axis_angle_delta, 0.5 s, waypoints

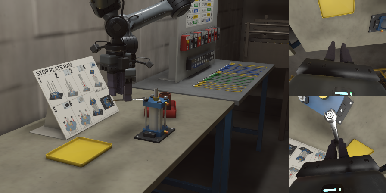R 389 81 167, 0 0 -100, -65 76 0, 13. L 302 310 255, 0 0 -100, -32 -95 0, 20. Base. Camera -311 1336 564, 43 -86 -26, -89 -45 1

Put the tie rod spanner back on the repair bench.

right position: 0.5 -0.7 0.0; rotation: -0.05 -0.01 -1.00 5.7; gripper: 0.7
left position: 0.0 -0.1 0.0; rotation: 0.57 -0.69 -0.44 0.1
base: 0.0 0.0 0.0
